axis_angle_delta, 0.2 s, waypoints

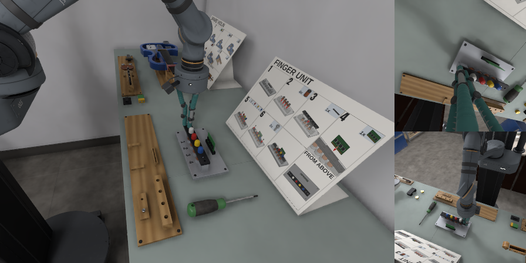R 585 8 64, 0 0 -100, 94 -35 0, 8. Base. Camera 405 -547 493, 29 73 -62, 95 -30 8

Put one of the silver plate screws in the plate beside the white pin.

position: 0.0 0.0 -0.1; rotation: 0.00 0.02 -1.00 28.1; gripper: 0.0
base: 0.0 0.0 0.0
